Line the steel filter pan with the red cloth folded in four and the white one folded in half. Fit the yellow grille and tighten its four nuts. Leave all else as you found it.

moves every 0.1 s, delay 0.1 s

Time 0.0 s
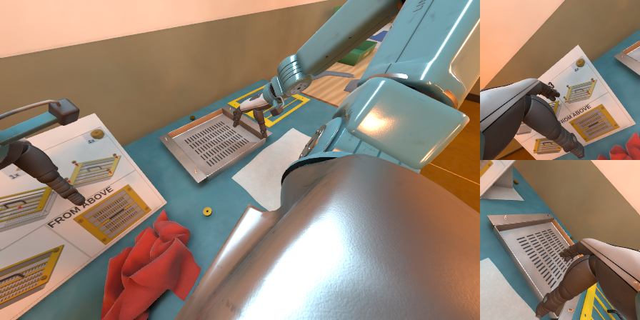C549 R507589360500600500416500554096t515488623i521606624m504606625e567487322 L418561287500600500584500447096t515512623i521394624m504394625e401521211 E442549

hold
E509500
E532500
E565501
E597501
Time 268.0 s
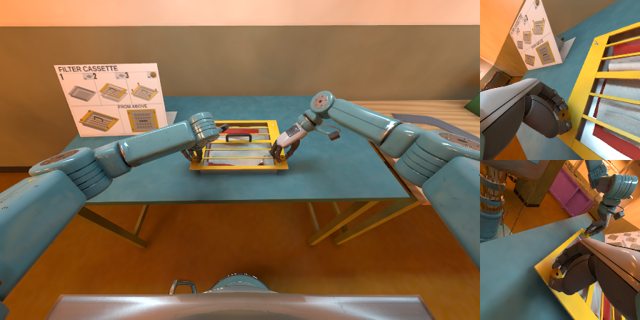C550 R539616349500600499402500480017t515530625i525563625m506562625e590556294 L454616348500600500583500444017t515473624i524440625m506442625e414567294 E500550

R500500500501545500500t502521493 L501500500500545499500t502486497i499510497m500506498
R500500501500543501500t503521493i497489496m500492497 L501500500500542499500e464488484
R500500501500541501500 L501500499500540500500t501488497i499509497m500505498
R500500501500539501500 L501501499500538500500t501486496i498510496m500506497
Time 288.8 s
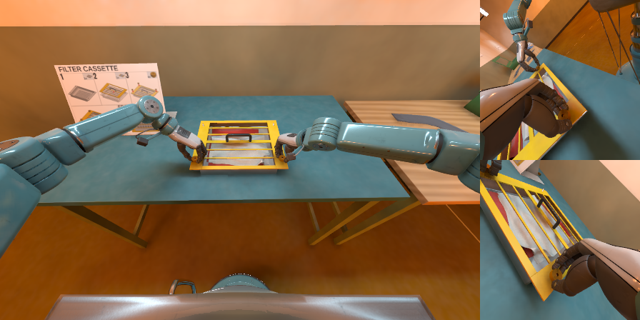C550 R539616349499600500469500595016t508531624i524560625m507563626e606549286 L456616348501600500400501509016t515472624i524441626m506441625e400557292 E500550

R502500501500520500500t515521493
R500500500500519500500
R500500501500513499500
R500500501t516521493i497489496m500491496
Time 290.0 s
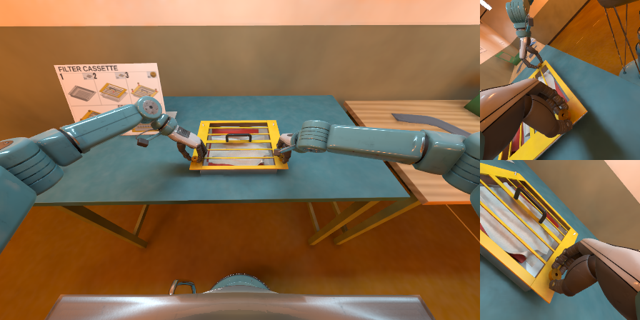C550 R539615349500600500494500600020t512528625i526563625m506563625e603551288 L455615348500600501400500502020t515474624i525439626m506438626e398557290 E500550

R500500500500473500500t501496500i499506500m500506500 L499501501499456500500t500504500i500492499m500494499
R500500500500475500500t502496500 L499500501500459500500t500502500i499492499m500493499e481487487
R499500500500476500500t502498500 L500500500500462499500t500499501i498493500m500495500
R500500500500476500500 L501499500500462499500i499499500e493498494
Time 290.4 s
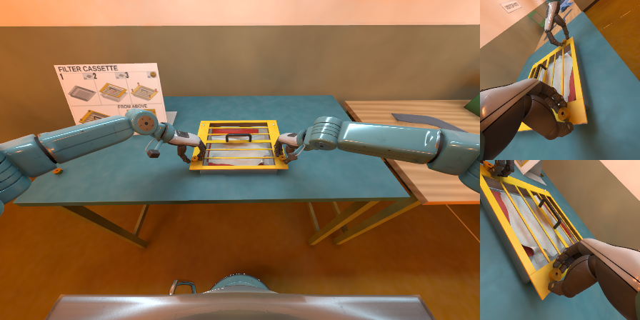C550 R539616349500600500459500591028t513525625i525568625m506568625e607549285 L455616348499600500415499447030t515477624i525432625m506433625e389554284 E500550

R500500500500476500500 L501500499500462500500
R500500500500475500500 L500500501501460500500t500499500
R500500500500472500500t501500500 L500500501501455500500
R500500500500469500500 L500499501501450500500
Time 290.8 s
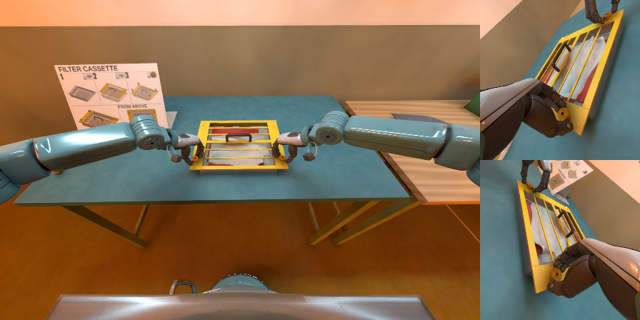C550 R539616349500600500430500571030t514524625i524569625m506569625e607546285 L455616348499600499456499410030t515476625i524430625m506431625e387555283 E500550

R500500500500467500500 L500499501501448500500
R499500499500465500500 L499500501500446500500e534513520
R499500499500465500500 L499500501500445500500
R499500499500467501500 L500500500500448501500
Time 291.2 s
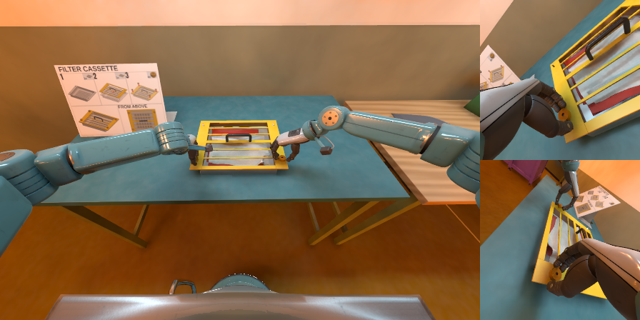C550 R539616349500600500405500531030t515524625i524569625m506569625e603551288 L455616348500600500529500404029t515475625i524431625m506431625e397561289 E500550

R499500500500478501500 L500501499500466501500
L500500500500486501500
hold
hold
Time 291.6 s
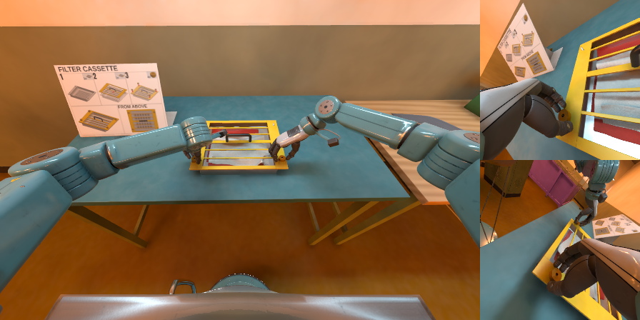C550 R539616349499600500400499499030t515524625i524569625m506569625e596554291 L454616348500600501572500431030t515475625i524431625m506431625e409565293 E500550

hold
hold
R501500500
hold
R501500500
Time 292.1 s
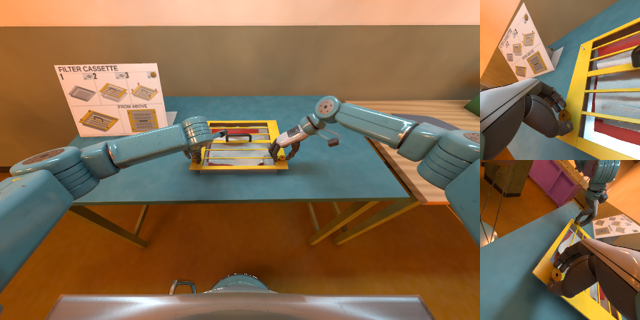C550 R539616349499600500400499500030t515524625i524569625m506569625e596554291 L454616349500600500572501431030t515475625i524431625m506431625e410565294 E500550

hold
hold
Rt500503500i499497500m500498500 Lt500497500m501502501
Rt500506500i499495500m500495500 Lt500494500i500503501m501504501
Ri500495500 Lt500499500m500505500
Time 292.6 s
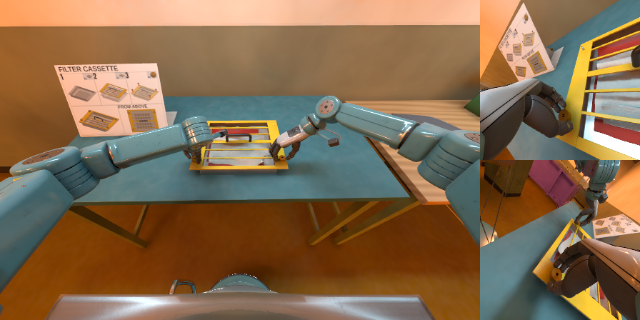C550 R539616349499600500400499500027t515526625i524568626m506568625e597554291 L455616349500600500572501431028t515475625i524431625m506431626e410565294 E500550

Rt500505500i500494500m500495500 Li500504500m500506499
Rt500500499i500499500m500495500 Li500506500m500506500
Rt500502499i500498499m500499499 Li500506500m500505500
Rt501509497i499495498m500497498 Li500506500m500505500
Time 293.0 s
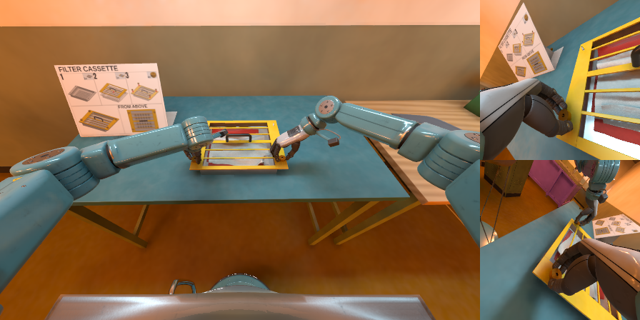C550 R539616349499600500400499500020t515528625i524564626m506563626e597554291 L455616349500600500572501431022t515475625i524436626m507438626e410565294 E500550

Rt501516496i499492498m500495497 Li500506500m500500499
Rt501516496m500494498 Li500506500
Rm500494498 Lt500494499i499502499m500503499
Ri499492498 Lt501486497i499505498m499508498
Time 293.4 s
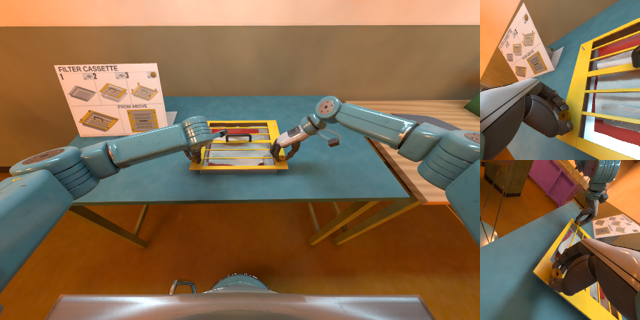C550 R539616349499600500400499500018t515531624i524564626m506563625e597554291 L454616349500600500572501431019t515474625i524441626m507440625e410565294 E500550

Rt502515495m500493497 Lt501485496i498506497
Rt502516495i498491497 Lt501484496i499507497m499508497
Li498507497
hold
Rt502517495 L500500499500507500500m500508496e493495499
L500500499500515500500t501484495i499508497m500509496
Rt502518494i498490497m499492497 L500500500499519499500t501483495i499509497
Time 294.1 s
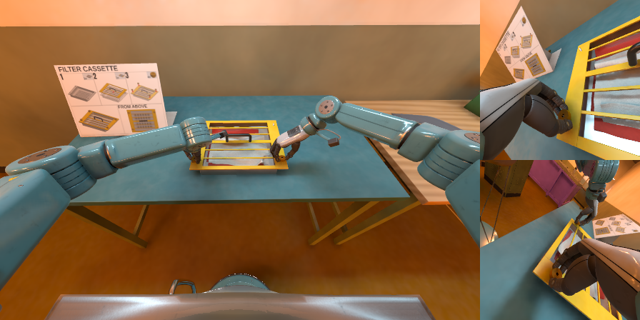C550 R539616349499600500400499500017t515531624i524563625m506563625e597554291 L455616348499600501567501426017t516473624i523441625m506440625e409564293 E500550

L500500500499520499500t499481494i499510496m500510496
L500500500500520500500t498479493i498511496
Rt503519494 L500500500501520500500
L500500500500520500500t497479493
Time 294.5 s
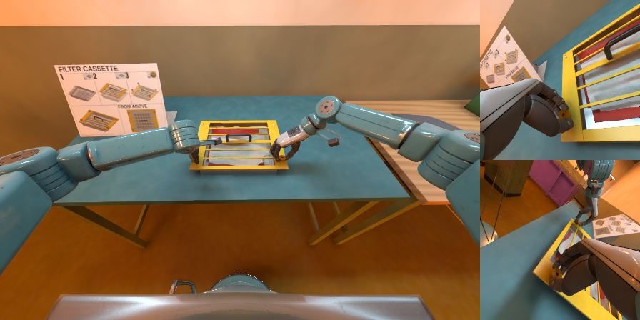C550 R539616349499600500400499500017t515531624i524563625m506562625e597554291 L455616349500600500543500410016t518472624i524441625m507441625e402562291 E500550

Ri499489497 L500500500500520500500t496479493
Rt503520493 L501500500500520500500e486492493
L501500500500520499500
L501500500500520499500t494479493
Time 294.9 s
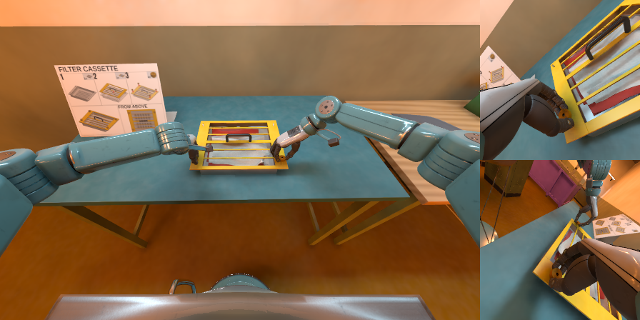C550 R539616349499600500400499500017t515531624i525563626m506562625e597554291 L455616349499600500515500401016t520473624i524440626m507442625e396560288 E500550

L501500500500519500500
L502500500500512500500
L502500499500505499500
hold
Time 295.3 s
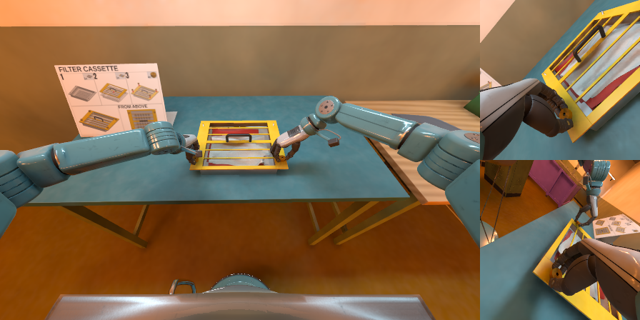C550 R539616349499600500400499500016t515531624i525563626m506562625e597554291 L454616349499600501494500400015t517472624i524439626m507444624e391559285 E500550

Lt495480493i498513495m499506497
Lt495484495i499511496m499505497
L502500499499499500500t498494499i500504499m500502499
L502500500499497500500t500501500i500499500m501500500
L502500500500495500500t500501500m501499500
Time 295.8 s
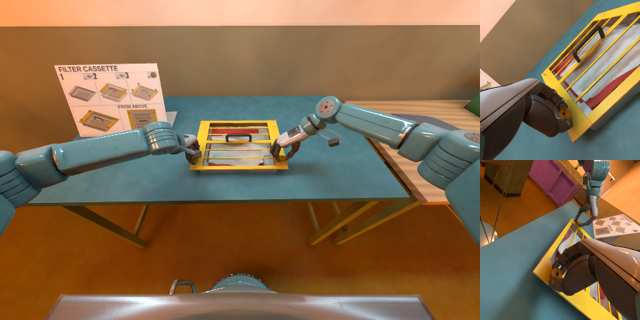C550 R539616349499600500400499500016t515531624i525563626m506562625e597554291 L454616349500600500495500400016t517472624i524438626m506443624e391559285 E500550

L502500499500493500500t500502500i500498500m500498500
L502500499500477500500t500502500i500498500m500497500
L502500500500458500500t500505500i500494500m500494500e529509518
L501500500500447500500t499504500m500489500
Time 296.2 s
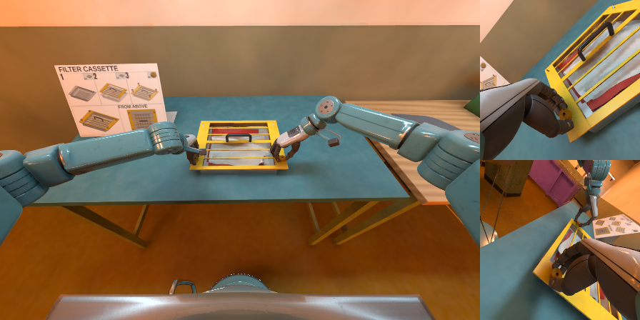C550 R539616349499600500400499500017t515531624i525562626m506562625e597554291 L455616349500600500511500401021t517475624i524436626m506440625e394560287 E500550

L500500500500447500500t498501500m500489500
L499500499500464500500t498498500m500494500
L499499499501485501500m500500501
Lm500502500
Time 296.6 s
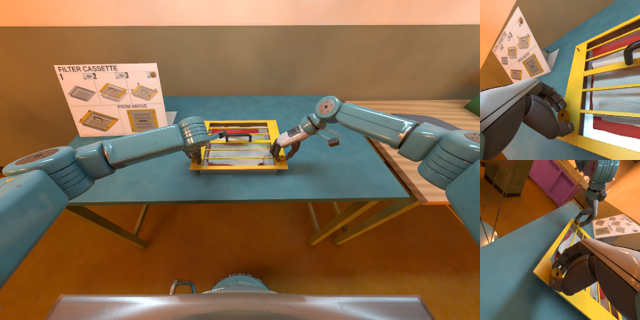C550 R539616349499600500400499500016t515531624i525563626m506562625e596554291 L455616348501600500570499429032t516477624i524431626m506429625e409565293 E500550

Ri497489496 L500500500
Lt500498500i500504500m500502500
Lt500495500i500507499m500505500
Li500507499
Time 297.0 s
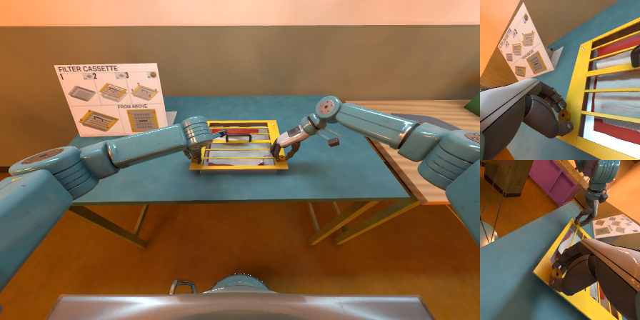C550 R539616349499600500400499500017t515531624i524563625m506562625e597554291 L455616348500600500572500431029t515475624i524432626m506431625e409565294 E500550

Lt500498500i500506500m500505500
Lt500501500i500505500m500505500
Li500499500m500505500
Lm500505500
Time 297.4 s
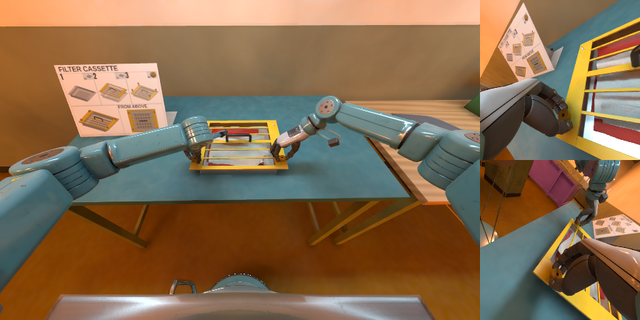C550 R539616349499600500400499500017t515531624i524563625m505562625e597554291 L455616348500600501572501431020t515474625i524439626m506438625e410565294 E500550

Lt500495499i499503499m500501499
Lt501488497i499508498m500503498
hold
Lt501487497i499507498m500505498
Lt501486497i498508498m499506498
Lt501485496m499507497
L500500500499507500500
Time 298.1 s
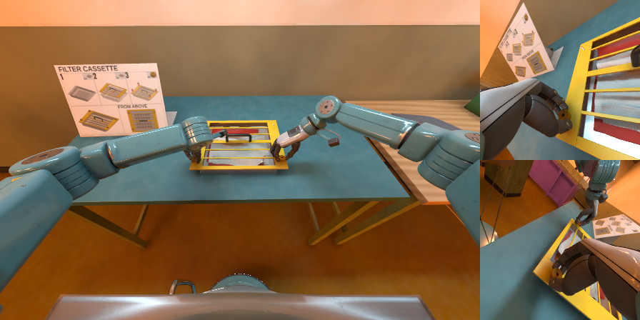C550 R539616349499600500400499500017t515531624i524563625m505562625e597554291 L455616348500600501572500431017t515472624i524439625m506440625e410565294 E500550

L500500500499514500500i499509497m500506497e488494497
L499500500500518500500
L500500500500518500500
L500500500500518500500t499484495i498509497
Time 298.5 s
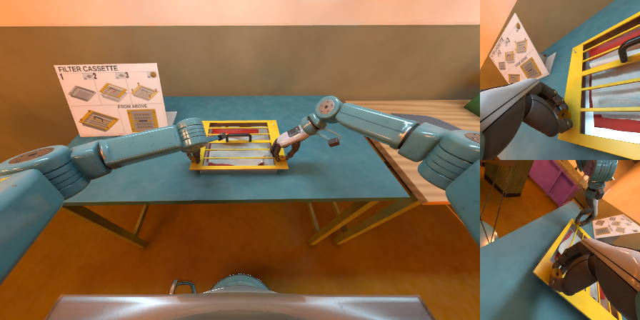C550 R539616349499600500400499500017t515531624i524563625m505562625e597554291 L455616348500600500559500420016t517472624i524440626m506440625e405563292 E500550

L500500501500519499500t498482494i498510496m500507497
L500500501500519499500t497480494i497511496m500507497
L501500500500519500500t495480494
L501500500500519500500e487493494
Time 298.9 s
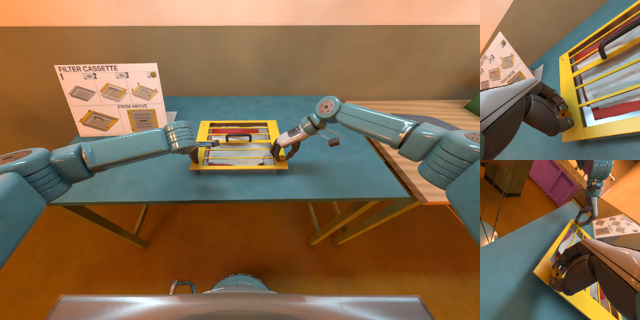C550 R539616349499600500400499500017t515531624i524563625m505562625e597554291 L454616348500600500536500407015t521471624i524440625m506441624e399562289 E500550

L500500500500519500500t493481493
L500500500500518500500
L500500500500518500500t490481493i499512496
L500500500500512499500
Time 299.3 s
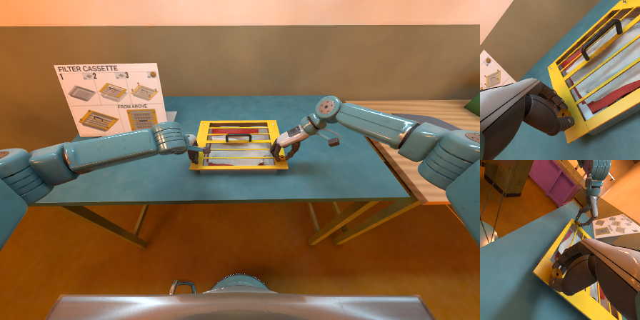C550 R539616348499600500400499500017t515531624i524563625m505562625e597554291 L455616348499600500510500400015t522470624i523439625m506441624e394559287 E500550

hold
L500500500500501500500t488482494
hold
Re500495501 Lt487482494
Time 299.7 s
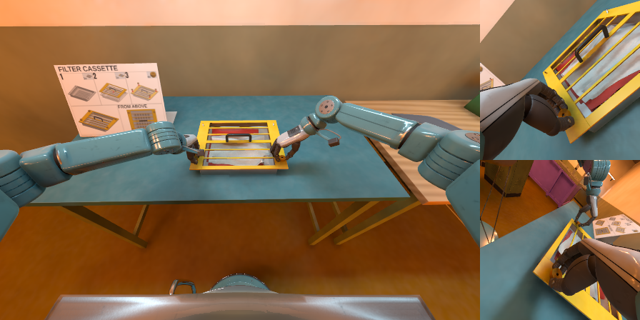C550 R539616348499600500400499500017t515531624i524563625m505562625e597554291 L455616348500600500500500400015t522470624i524439625m506441624e392559285 E500550

R500500500500507500500
R500500500500514500500
R500500501500518500500
R500500501500519499500
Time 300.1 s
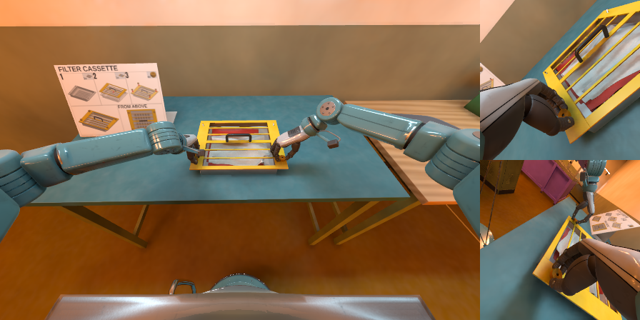C550 R539616348499600500400499509017t513531624i524563625m506563625e599552290 L455616349500600500500500400015t521471624i524440625m506441624e392559285 E500550

R500500501500520499500
R500500501500520500500t507520494m500492497
R500500501501519500500
R501500502501519500500t511520493
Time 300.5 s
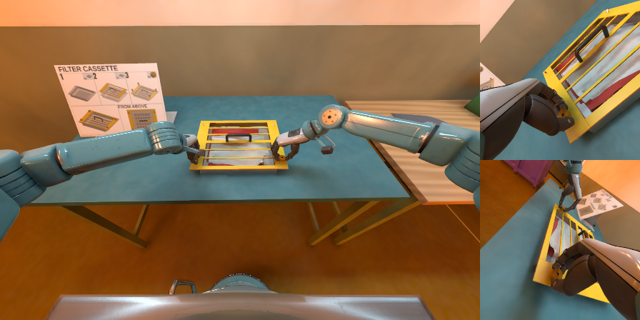C550 R539616348500600499407500537016t510531624i524561625m506563625e604550287 L455616349500600500500500400015t521471624i524440625m506441624e392559286 E500550

R501500502500520500500e505487498
R501500502500519500500t513521493m500491496
R500500501500512500500 L499500500t487481493i499511496m500506498
R500500501500505500500
